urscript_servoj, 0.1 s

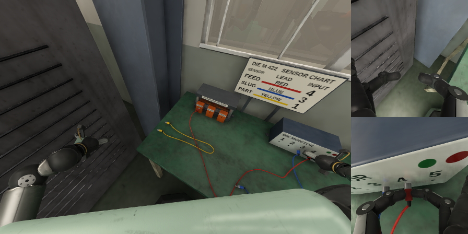R joints -28 39 60 72 -54 -18 147, 307 -803 50, 61 -28 -74, -62 -76 -21, 7, tips 0 -15 129, 23 104 128, 0 10 131, -23 102 130. L joints -23 32 23 135 -53 -52 155, 476 368 168, 75 6 -66, 0 -100 -9, 31, tips 0 25 129, 23 -102 129, 0 -24 131, -23 -103 129. Torso joints 767. Base. Camera 127 -9 719, 63 -6 -77, -9 -100 0
servoj([-0.4928, 0.6835, 1.0505, 1.2551, -0.9496, -0.3116, 2.5677]) # right
rq_move(240) # right
set_thumb([0.000, -0.015, 0.129]) # right
set_index([0.023, 0.104, 0.128]) # right
set_middle([0.000, 0.010, 0.131]) # right
set_ring([-0.023, 0.102, 0.130]) # right
servoj([-0.3984, 0.5623, 0.4069, 2.3577, -0.9203, -0.9162, 2.7105]) # left
rq_move(191) # left
set_thumb([0.000, 0.025, 0.129]) # left
set_index([0.023, -0.102, 0.129]) # left
set_middle([0.000, -0.024, 0.131]) # left
set_ring([-0.023, -0.103, 0.129]) # left
set_torso([0.767])
set_base([0.000, 0.000, 0.0000])

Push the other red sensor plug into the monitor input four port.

servoj([-0.4949, 0.6795, 1.0529, 1.2623, -0.9504, -0.3145, 2.5709]) # right
rq_move(255) # right
set_thumb([0.000, -0.010, 0.125]) # right
set_middle([0.000, 0.001, 0.126]) # right
set_ring([-0.023, 0.103, 0.129]) # right
servoj([-0.3991, 0.5620, 0.4076, 2.3575, -0.9196, -0.9153, 2.7094]) # left
